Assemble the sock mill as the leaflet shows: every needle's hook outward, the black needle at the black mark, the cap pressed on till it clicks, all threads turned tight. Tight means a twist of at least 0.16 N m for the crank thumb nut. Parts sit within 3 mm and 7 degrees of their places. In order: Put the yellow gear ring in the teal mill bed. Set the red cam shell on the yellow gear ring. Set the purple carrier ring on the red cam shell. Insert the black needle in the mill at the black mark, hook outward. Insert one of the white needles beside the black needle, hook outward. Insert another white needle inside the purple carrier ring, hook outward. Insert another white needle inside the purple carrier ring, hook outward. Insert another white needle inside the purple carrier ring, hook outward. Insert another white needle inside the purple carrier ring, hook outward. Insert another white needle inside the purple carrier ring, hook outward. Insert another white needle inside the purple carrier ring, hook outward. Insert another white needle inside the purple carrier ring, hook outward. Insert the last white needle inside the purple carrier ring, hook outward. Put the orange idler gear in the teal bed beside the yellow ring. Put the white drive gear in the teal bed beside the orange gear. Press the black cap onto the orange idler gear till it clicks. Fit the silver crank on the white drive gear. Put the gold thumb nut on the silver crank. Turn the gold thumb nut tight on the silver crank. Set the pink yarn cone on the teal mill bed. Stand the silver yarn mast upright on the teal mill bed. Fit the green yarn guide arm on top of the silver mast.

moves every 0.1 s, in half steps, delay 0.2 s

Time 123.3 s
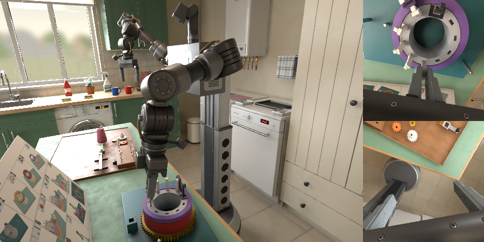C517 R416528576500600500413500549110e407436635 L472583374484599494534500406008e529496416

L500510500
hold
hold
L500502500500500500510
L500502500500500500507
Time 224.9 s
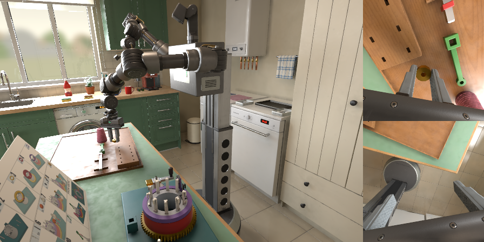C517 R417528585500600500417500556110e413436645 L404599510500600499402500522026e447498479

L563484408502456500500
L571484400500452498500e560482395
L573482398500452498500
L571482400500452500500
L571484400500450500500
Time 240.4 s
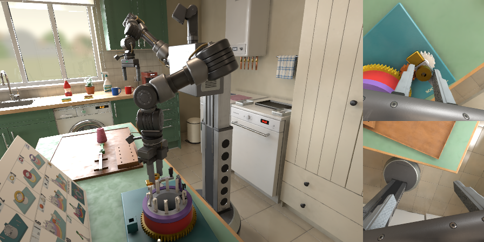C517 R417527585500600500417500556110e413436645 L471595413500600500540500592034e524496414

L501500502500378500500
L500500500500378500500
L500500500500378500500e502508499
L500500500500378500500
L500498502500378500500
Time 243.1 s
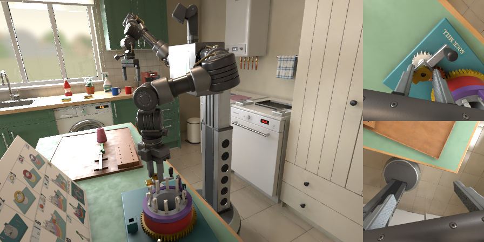C517 R417528585500600500417500556110e413436645 L471595413501600500579500438034e527505414

hold
hold
L500500500500526500495
L500500500500570500500
L500500500500606500500e496490499
L500500500500620500500
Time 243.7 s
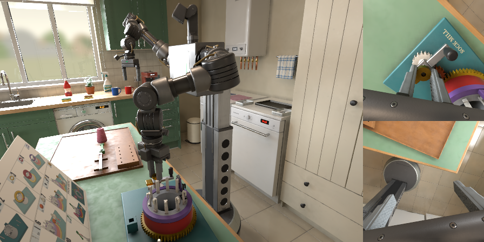C517 R417528585500600500417500556110e413436645 L471595413500600500575500434025e527505414

L500500500500622500500
L500500500500622500500e500488502
L500500500500624500500
L500500500500624500500
L500500500500622500500
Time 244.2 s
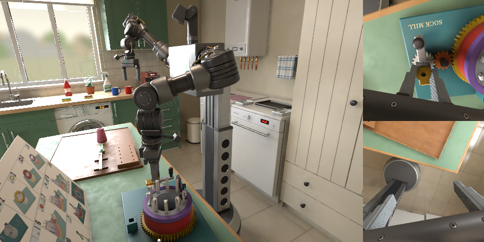C517 R417527585500600500417500556110e413436645 L471595413500600500487500401025e526503414

L500500500500622500500e498486500
L500500500500622500500
L500500498500622500500
L500500498500622498500
L500500500500622498500e492486498
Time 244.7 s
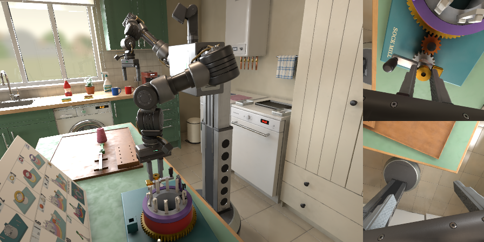C517 R417528585500600500417500556110e413436645 L471595413500600500407500463025e526500414

L500500500500622500500
L500500500500624500500
L500500500500622500500
L500500500500622500500e491482502
L500500500500624500500
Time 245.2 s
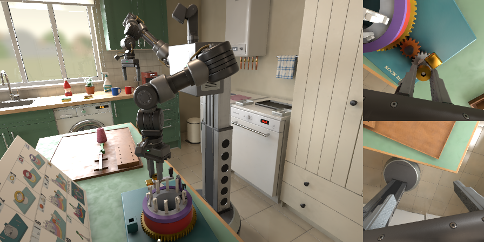C517 R417527585500600500417500556110e413436645 L471595413500600500422500563025e525498414

L500500500500622498500
L500500500500622498500e496502501
L500500500500624500500
L500500500500624500500
L500502500500624500500e502500499
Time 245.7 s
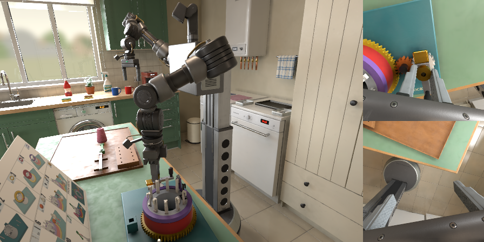C517 R417528585500600500417500556110e413435645 L471595413501600500516500599025e523495414

L500500500500620500500
L500502500502622500500
L500500500500598500500
L500500500500552500500
hold
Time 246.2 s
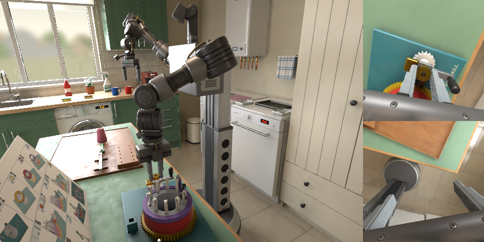C517 R417527585500600500417500556110e413436645 L471595413500600500594500534025e523494414

hold
hold
L500500500500500500510
L500500500500500500509
hold
hold
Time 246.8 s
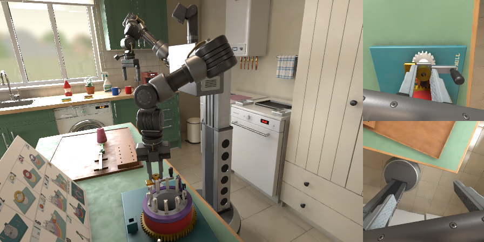C517 R417528585500600500417500556110e413436645 L471595413500600500599500512025e523494414

hold
hold
L500500500500474500500
L500500500500430500500
L500500500500394500500
L502500500500380500500
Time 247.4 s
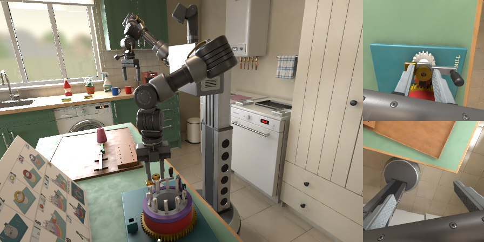C517 R417528585500600500417500556110e413436645 L471595413500600500597500523034e523494414

L502500500500378500500
L502500500500378500500
L500500500500378500500e502506499
L500500500500376500500
L498500501500378500500
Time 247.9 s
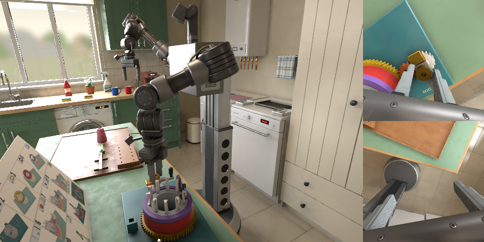C517 R417527585500600500417500556110e413436645 L471595413500600500531500595034e525498414

L500500500500378500500
L500498500500378500500
L502500500500378500500
L500500500500380500500e499506498
L500500500500378500500
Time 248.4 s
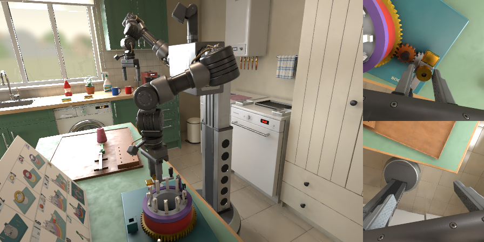C517 R417528585500600500417500556110e413435645 L471595413500600500432500573034e526501414

L500498500500378498500
L500500500500378498500
L500500500498376500500
L502500500498378500500e500506500
L500500502500378500500
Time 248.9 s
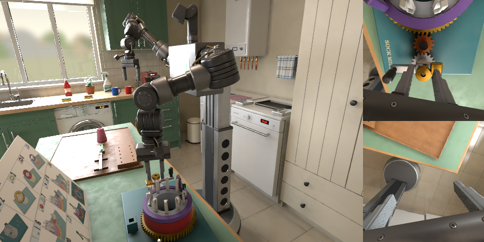C517 R417527585500600500417500556110e413436645 L471595412500600500403501477034e526503414

L500500500500378500500
L500502500500378500500e498502500
L500500500500378500500e496492499
L500498502500380500500
L500498502500378500500
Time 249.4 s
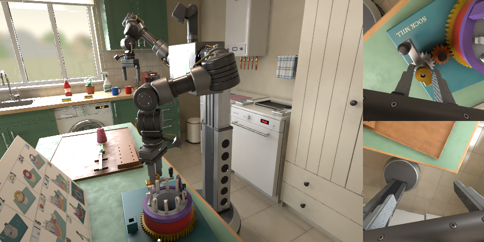C517 R417528585500600500417500556110e413435645 L471595412500600500473500404034e527505414

L500500500500378500500e498502500
L502500499500378500500e496494499
L500498500500404500500
L500500500500448500500
hold
